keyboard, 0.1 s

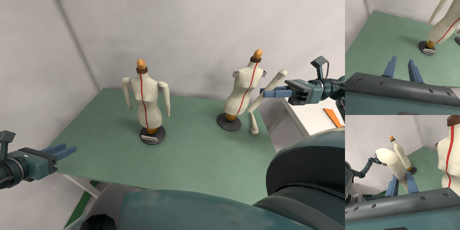R 316 270 378, -97 19 17, 22 28 94, 22. L -356 401 244, 21 56 80, 97 -1 -25, 32. Base. Head -21 45. Camera 1301, 0 71 71, 100 0 0

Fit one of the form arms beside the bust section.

R> d21 w13 k1 e5 l3 x12
